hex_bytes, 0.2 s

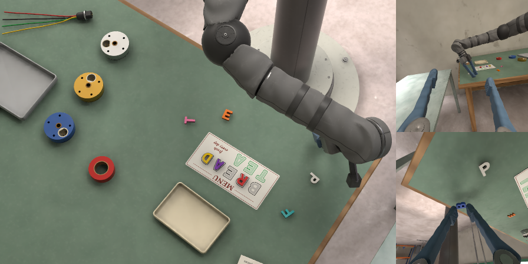R 236 1404 610, -15 88 45, -95 0 -31, 23. L 481 1236 815, -59 7 -80, -75 32 58, 124. Camera 2265, -4 91 40, 100 4 0

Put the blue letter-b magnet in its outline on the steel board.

83089D7E08EB80B9BAE40800800800800800800000
